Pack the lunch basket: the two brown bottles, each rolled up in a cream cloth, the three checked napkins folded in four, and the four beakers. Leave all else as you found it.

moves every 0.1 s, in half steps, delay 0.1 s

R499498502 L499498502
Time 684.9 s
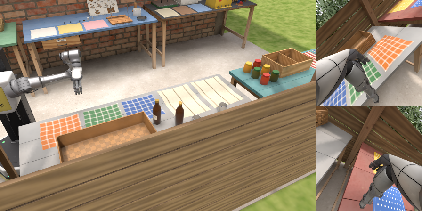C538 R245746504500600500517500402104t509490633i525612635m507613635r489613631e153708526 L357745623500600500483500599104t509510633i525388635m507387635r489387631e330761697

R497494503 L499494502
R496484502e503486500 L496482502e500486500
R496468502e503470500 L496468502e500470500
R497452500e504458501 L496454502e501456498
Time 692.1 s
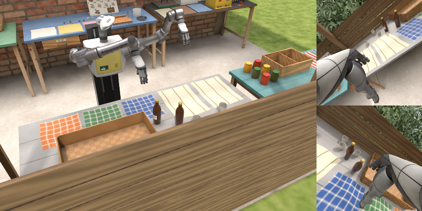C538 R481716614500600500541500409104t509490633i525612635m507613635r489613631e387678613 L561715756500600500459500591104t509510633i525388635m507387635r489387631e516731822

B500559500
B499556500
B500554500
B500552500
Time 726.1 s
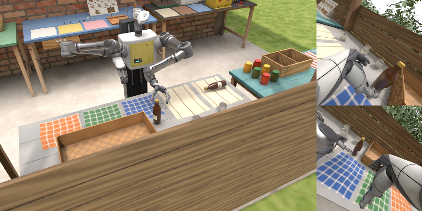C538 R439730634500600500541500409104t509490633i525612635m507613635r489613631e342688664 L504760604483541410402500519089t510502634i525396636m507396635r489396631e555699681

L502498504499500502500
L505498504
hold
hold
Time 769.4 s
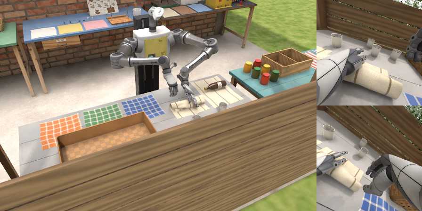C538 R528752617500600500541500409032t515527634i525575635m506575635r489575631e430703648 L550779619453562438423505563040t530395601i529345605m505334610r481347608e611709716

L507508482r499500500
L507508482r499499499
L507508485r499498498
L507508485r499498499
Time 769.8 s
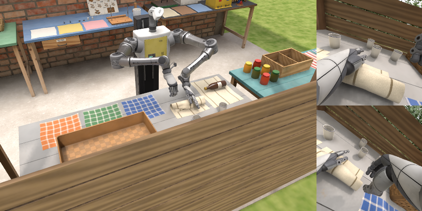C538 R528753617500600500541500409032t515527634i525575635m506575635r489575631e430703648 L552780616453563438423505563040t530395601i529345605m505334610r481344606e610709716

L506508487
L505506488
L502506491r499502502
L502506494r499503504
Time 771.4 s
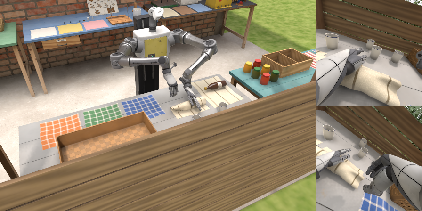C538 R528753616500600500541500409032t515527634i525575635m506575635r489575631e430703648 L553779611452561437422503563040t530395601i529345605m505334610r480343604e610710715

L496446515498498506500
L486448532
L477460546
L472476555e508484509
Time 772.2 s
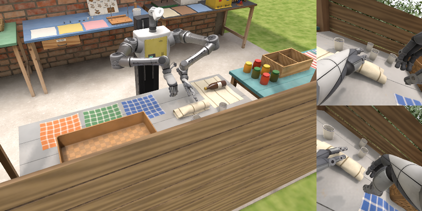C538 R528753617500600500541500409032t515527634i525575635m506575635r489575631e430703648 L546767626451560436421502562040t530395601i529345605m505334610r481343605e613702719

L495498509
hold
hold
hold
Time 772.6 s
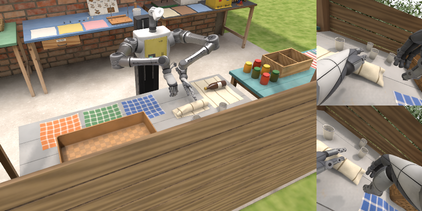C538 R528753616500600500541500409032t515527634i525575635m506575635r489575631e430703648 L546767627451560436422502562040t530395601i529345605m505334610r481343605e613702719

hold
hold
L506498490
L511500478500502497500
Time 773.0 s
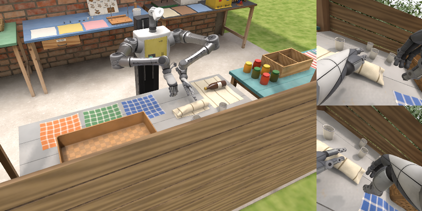C538 R528753617500600500541500409032t515527634i525575635m506575635r489575631e430703648 L546767626451560436422502562040t530395601i529345605m505334610r481343605e613702719

L512504473
L511508475500502497500
L506516487
L501522498
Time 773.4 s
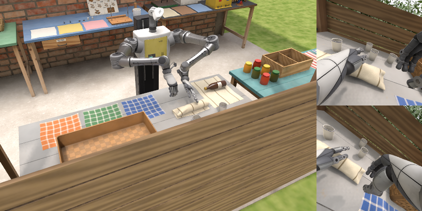C538 R528753616500600500541500409032t515527634i525575635m506575635r489575631e430703648 L548770621451561437423503563040t530395601i529345605m505334610r481343605e612703718

L499516504
hold
L500500503
hold
hold
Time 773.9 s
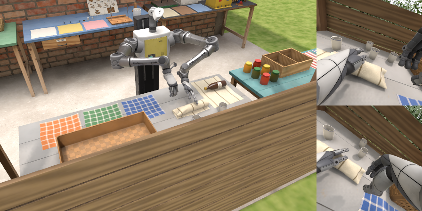C538 R528753616500600500541500409032t515527634i525575635m506575635r489575631e430703648 L548772621451561437423503563040t530395601i529345605m505334610r481343605e612705718

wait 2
L500500503
L499502504
L499504504
L499504504r499501501
L500504503
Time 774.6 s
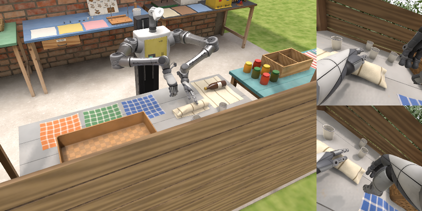C538 R528753617500600500541500409032t515527634i525575635m506575635r489575631e430703648 L548773621451561437423504563040t530395601i529345605m505334610r482342604e612706718

L500504503
Lr497502502
hold
L501502498r495503503
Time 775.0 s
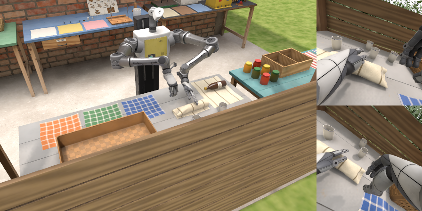C538 R528753617500600500541500409032t515527634i525575635m506575635r489575631e430703648 L548773621452561437423504563040t530395601i529345605m505334610r484342604e612706718

L504504493
L505506488r495503503
L506506487r495503503
L507506485
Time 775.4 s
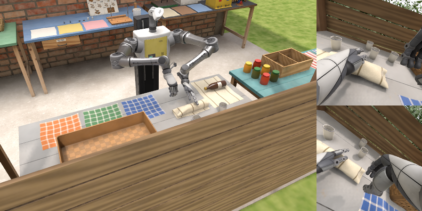C538 R528753617500600500541500409032t515527634i525575635m506575635r489575631e430703648 L549774619452561437423504563039t530395601i529345605m505334610r483343604e612707717

L507506485r494503503
L506506487r494503503
L507506485
L507508485
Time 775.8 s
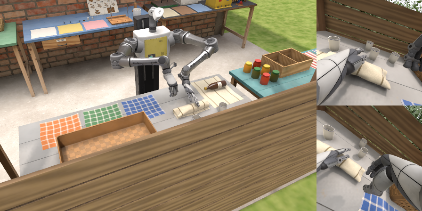C538 R528753617500600500541500409032t515527634i525575635m506575635r489575631e430703648 L551775616452561437423505563039t530395601i529345605m505334610r481343604e611707717

L507508485r495504504
L507506485r495504505
L507506485
L504506485
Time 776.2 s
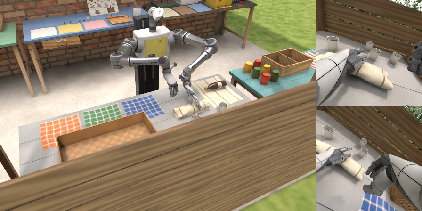C538 R528753617500600500541500409032t515527634i525575635m506575635r489575631e430703648 L553776612452561437423505563039t530395601i529345605m505334610r481343605e610708716

L504508485
L506508484
L506508484r495503503
L504508485
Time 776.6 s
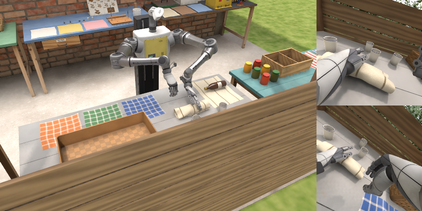C538 R528752617500600500541500409032t515527634i525575635m506575635r489575631e430703648 L554776609453562437423505563039t530395601i529345605m505334610r481344606e609709715

L504506485
L504508485
L506508484
L506508484r497502502
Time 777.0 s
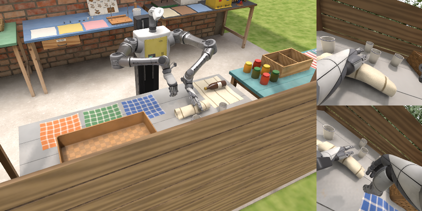C538 R528752617500600500541500409032t515527634i525575635m506575635r489575631e430703648 L556777605453562437423505563039t530395601i529345605m505334610r480344606e608710714

L506508484
L506508484
L504508485
L503508487r498502502
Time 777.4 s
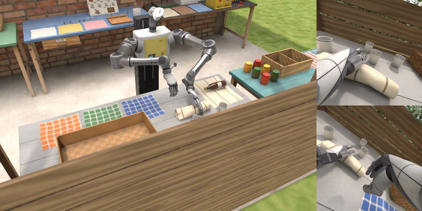C538 R528753617500600500541500409032t515527634i525575635m506575635r489575631e430703648 L557778602452562437423505563039t530395601i529345605m505334610r480344606e606710712

L503506490
L503506490
L501506493r499501501
L500506497
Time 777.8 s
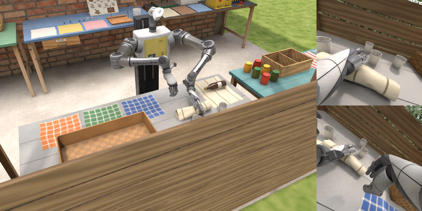C538 R528752617500600500541500409032t515527634i525575635m506575635r489575631e430703648 L559778599453562437423505563039t530395601i529345605m505334610r480345606e605711712

Lr499500501
hold
Lr498501501
hold
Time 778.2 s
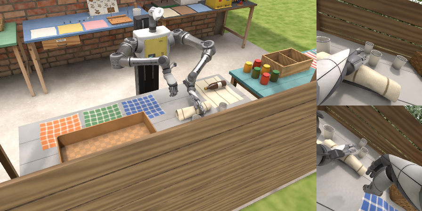C538 R528752617500600500541500409032t515527634i525575635m506575635r489575631e430703648 L559778599453562437423505563039t530395601i529345605m505334610r481343605e605711712

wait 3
Lr497499498
L496506502r497499497
L496502499r497499497
L496498499r497499496
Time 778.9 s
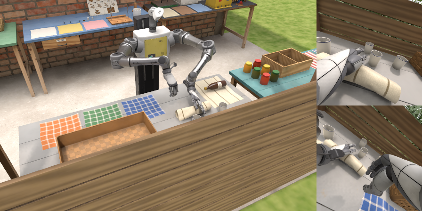C538 R528753617500600500541500409032t515527634i525575635m506575635r489575631e430703648 L559778599453562438423505563039t530395601i529345605m505334610r481345608e605710712

L497494497499498507500
L498490499499498507500r498497493
L501486498r500498496
L502486501499500504500r502501502
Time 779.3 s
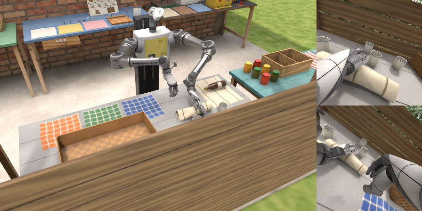C538 R528753616500600500541500409032t515527634i525575635m506575635r489575631e430703648 L559776598452561437422503563039t530395601i529345605m505334610r478343601e605710712

Lr502502505
hold
Lr501500501
hold
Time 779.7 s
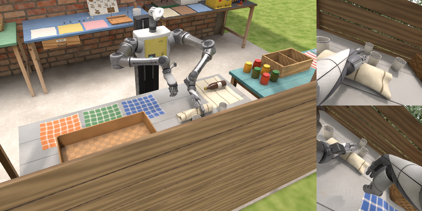C538 R528753616500600500541500409032t515527634i525575635m506575635r489575631e430703648 L559775598451560437422502563039t530395601i529345605m505334610r481344605e606710712

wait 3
R498498512t499497500i500503500m500503500r500504500 L497480510
R495500522t499493500i500506500m500507500r500507500 L491458523500500497500
R490500533t499492500i500508500m500508500r500508500 L484444547501502493500
R486500541t499494500m500506500 L479446568505504491500
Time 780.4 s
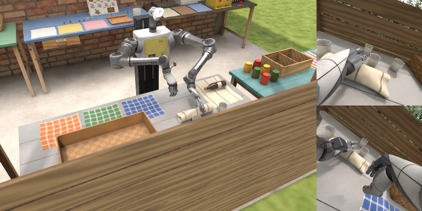C538 R527753620500600500541500409044t514521634i525581635m506581635r489581631e429703648 L557769602452561437422504563040t530395601i529345605m505334610r481344605e608704714

R487500544r500503500 L483452582508506488500e520436530
R487502544 L486462591511508483500
R487502544 L494472594515510479500
R487504544 L500476597518514479500
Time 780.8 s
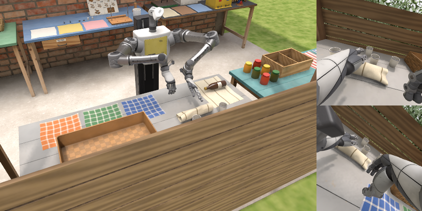C538 R524754629500600499541499409049t513518634i525584635m506584635r489584631e426702649 L555761620457570444426508567040t530395601i529345605m505334610r481344605e612691721

R487502544 L505480596519514477500
R487502544 L508482593521514476500e508436541
R487502544 L509486589522516477500e501436540
R488502542 L511486586523516475500
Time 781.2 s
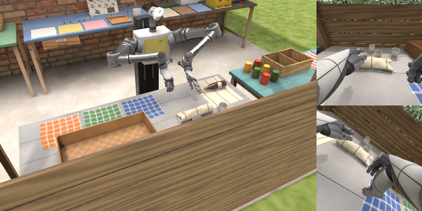C538 R522754637500600499541499409049t513518634i525584635m506584635r489584631e424701650 L556758639465583458434510575040t530395601i529345605m505334610r481344605e614678730

R488502542 L514490583523514475500
R487500544 L515492581522514477500
R487502544 L515492578522516477500
R487502544 L516492577522516477500
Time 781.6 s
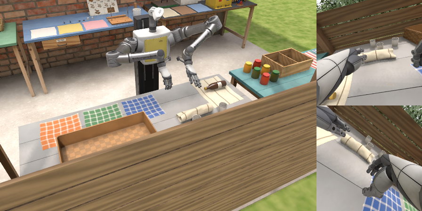C538 R519755646500600499541499409049t513518634i525584635m506584635r489584631e423701650 L560757656476593474444509582040t530395601i529345605m505334610r481344605e615668739

R487502544 L515494575523514475500
R487502544 L515496575523514475500e494464529
R487502544 L516498574522514477500e494466526
R486502541 L516498571521514478500
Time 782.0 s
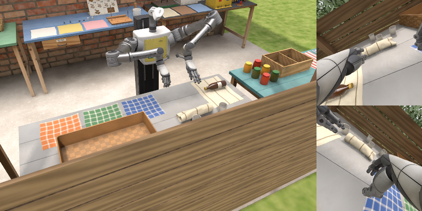C538 R516756654500600499541499409049t513518634i525584635m506584635r489584631e423700650 L564756672490599490453505588040t530395601i529345605m505334610r481344605e614661745

R490502533 L513498558518512481500
R493502523 L509498542514508486500
R497500513 L503498521
hold
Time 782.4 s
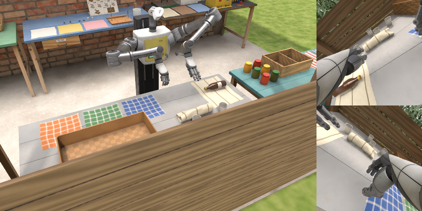C538 R515756659500600499541499409049t513518634i525584635m506584635r489584631e424699650 L566756681499600499459500591040t530395601i529345605m505334610r481344605e614658749

L502500501501500498500
hold
hold
Lt498510510i500505506m500503503
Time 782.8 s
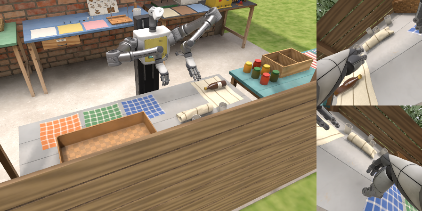C538 R515756659500600500541500409049t513518634i525584635m506584635r489584631e424699650 L566757681500600500459500591040t530395601i529345605m505334610r481344605e614658749

Lt491540529i499513514m501514512r501506507
L499498502t484577535i497529523m501529520r504513512
Lt482597521i496536523m501541520r506531521
Lm501535512r506534518
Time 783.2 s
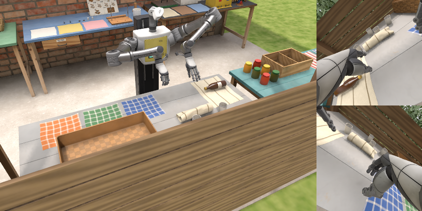C538 R515756659500600500541500409049t513518634i525584635m506584635r489584631e424699650 L566756681500600500459500591082t515467638i526373628m506364631r485360619e614658748

Lt494540497i499514507m501522505r503519510
Lt498518496m500510501r501513505
Lt499508498m500504500
hold
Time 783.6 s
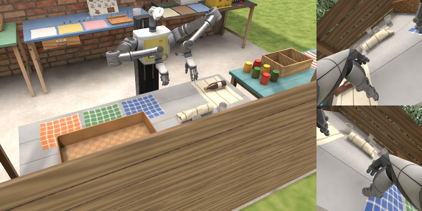C538 R515756659500600500541500409049t513518634i525584635m506584635r489584631e424699650 L566756681500600500459500591104t509509633i525389635m506387635r488385631e614658748

B500506500
B500516500
B500528500
B500539500
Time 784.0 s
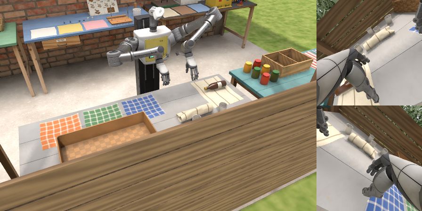C538 R519756661500600500541500409049t513518634i525584635m506584635r489584631e429699652 L571756683501600500459500591104t509510633i525389635m506387635r488386632e619658751

B500549500
B500558499
B500564499
B500568499
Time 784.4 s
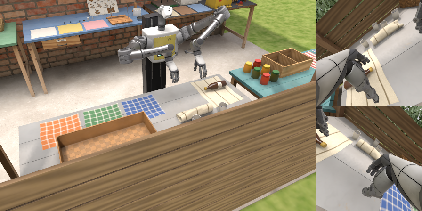C538 R540756671500600500541500409049t513518634i525584635m506584635r489584631e450699662 L592756693500600500459500591104t509510633i525389635m506387635r488386632e640658760

B500569500
B501570500
B501567500
B500563500
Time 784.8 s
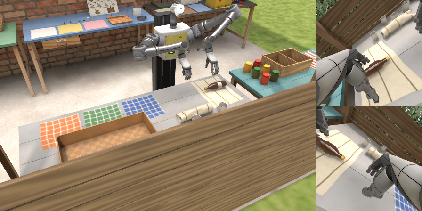C538 R567756682500600500541500409049t513518634i525584635m506584635r489584631e476699673 L618756704500600500459500591104t509510633i525389635m506387635r488386632e666658771

B500556500
B500548500
B500537500
B500526500
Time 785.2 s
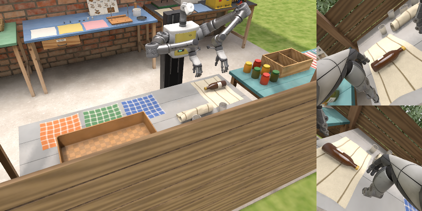C538 R586756691500600500541500409049t513518634i525584635m506584635r489584631e494699681 L637757712500600500459500591104t509510633i525389635m506387635r488386632e684658779

B500515500
hold
hold
hold
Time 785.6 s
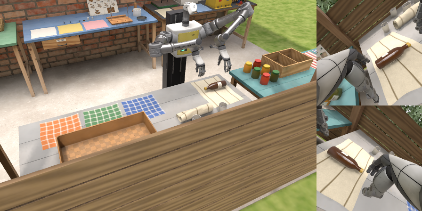C538 R589756692500600500541500409049t513518634i525584635m506584635r489584631e497699683 L640756714500600500459500591104t509510633i525389635m506387635r488386632e688658781

hold
hold
R500504506 L498504506t500498500i501500500m500502500r500502500
R497510510 L494510508t501494500i500503500m500506500r500506500
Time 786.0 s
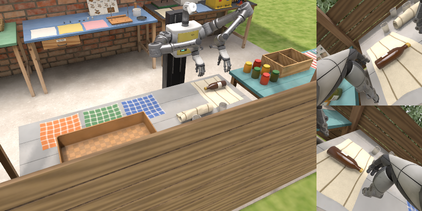C538 R589757692500600500541500409049t513518634i525584635m506584635r489584631e498700682 L640757714500600500459500591104t509509633i525389635m506388635r488387632e688658780

R496518515 L490516512t501492500i500507500m500509500r500509500
R497522516 L488520514t502491500i500508499m500510500r500510500
R497524516 L489524517t502490500m500511500r500510500
R497524516 L490524515t502490500i500505499m500511500r500510500
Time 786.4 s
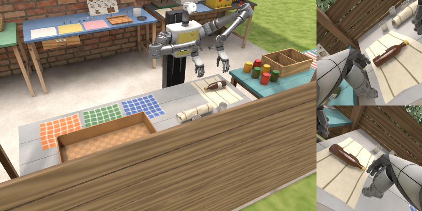C538 R588761695500600500541500409049t513518634i525584635m506584635r489584631e499702682 L638761716500600500459500591082t511498633i525400635m506400635r488399632e687659777

R497524516 L488524514t502489500i500507500m500511500r500510500
R496524515 L488524514t502489500i500510500m500510500r500511500
R497526513 L490526512t501495500i500511500m500505500r500510500
R497526513 L494526510t501496500i500505500m500505500r500504500
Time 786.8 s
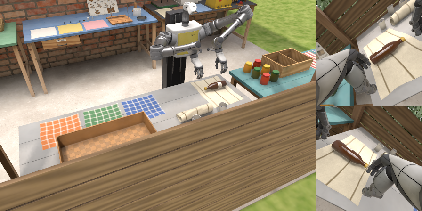C538 R587766697500600500541500409049t513518634i525584635m506584635r489584631e500705681 L636766719500600500459500591058t513485633i525410635m506412635r488413632e686662773

R498528512 L495528509t500497500i500505500m500504500r500503500
R498528509 L495528509t500497500i500502500m500501500e494516476
R498528506 L496528507t501486498i499509499m500503499e494516476
R496528505 L498528506t500499500i500502500m500501500e495520478
